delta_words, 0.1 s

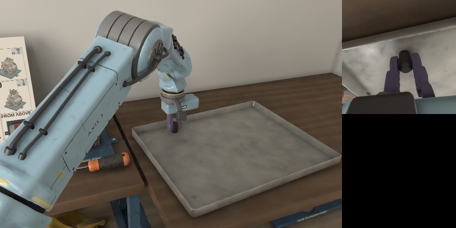R 17 481 807, 0 100 0, 89 -1 45, 18. Base. Camera 507, 1 48 88, 100 -3 0

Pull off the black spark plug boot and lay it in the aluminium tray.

R left 1 near 1 open 10
